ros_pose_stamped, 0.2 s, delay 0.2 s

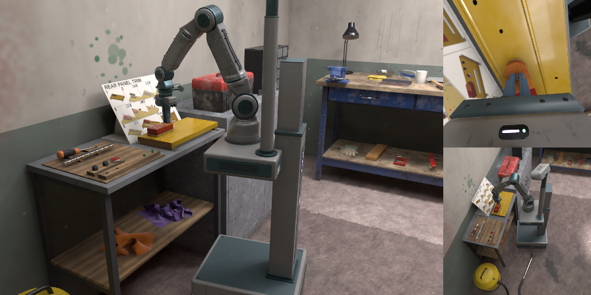R 447 -32 940, 0 0 -100, -88 47 1, 8. Base. Camera -361 1606 1433, 29 -90 -33, -95 -31 0
pose: {position: {x: 0.4465, y: -0.0317, z: 0.9404}, orientation: {x: 0.517, y: -0.856, z: -0.002, w: 0.002}}
gripper: {position: 0.0080}
base: {forward: 0.0000, left: 0.0000, turn_left: 0.000}

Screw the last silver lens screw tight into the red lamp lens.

pose: {position: {x: 0.4473, y: -0.0298, z: 0.9403}, orientation: {x: 0.185, y: -0.983, z: -0.001, w: 0.002}}
gripper: {position: 0.0000}
